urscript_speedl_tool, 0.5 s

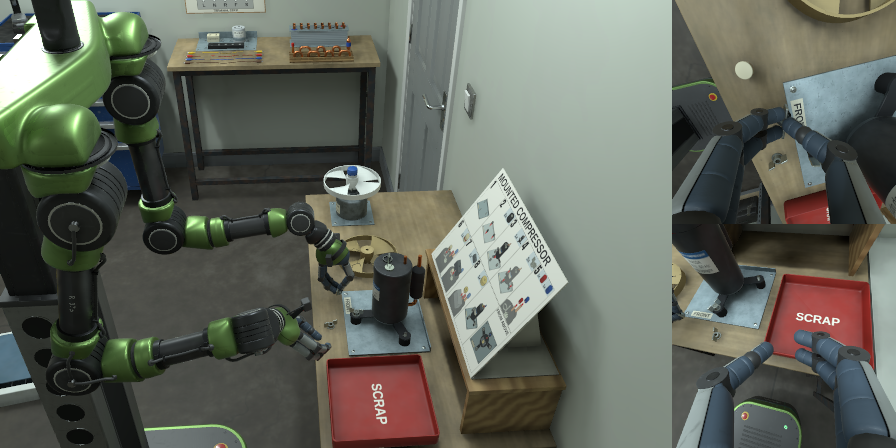R -31 1035 974, 66 71 24, 34 0 -94, 23, tips 0 -20 145, 12 19 147, -12 19 147. L 13 1141 1282, 13 99 -3, 96 -14 -23, 0, tips 0 7 144, 12 -7 146, -12 -7 146. Base. Camera 2017, 0 59 81, 100 -1 0

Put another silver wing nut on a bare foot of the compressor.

speedl(in_tool([0.000, 0.000, 0.001, 0.00, 0.00, 0.00]), a=5) # right
rq_move(209) # right
set_thumb([0.000, 0.000, 0.000]) # right
set_index([0.000, 0.000, 0.000]) # right
set_middle([0.000, 0.000, 0.000]) # right
speedl(in_tool([0.067, 0.189, -0.031, 0.01, -0.01, 0.06]), a=5) # left
rq_move(255) # left
set_thumb([0.000, 0.000, 0.000]) # left
set_index([0.000, 0.000, 0.000]) # left
set_middle([0.000, 0.000, 0.000]) # left
set_base([0.000, 0.000, 0.000])
